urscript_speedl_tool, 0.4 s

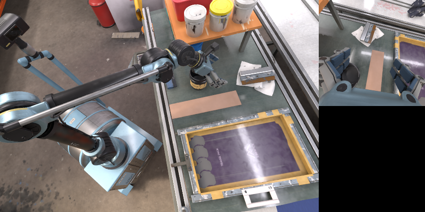R 166 686 456, 65 75 11, 15 1 -99, 120. Camera 893, -14 90 40, 99 15 0

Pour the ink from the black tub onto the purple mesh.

speedl(in_tool([-0.170, -0.097, -0.083, 0.06, 0.40, -0.08]), a=5)
rq_move(1)
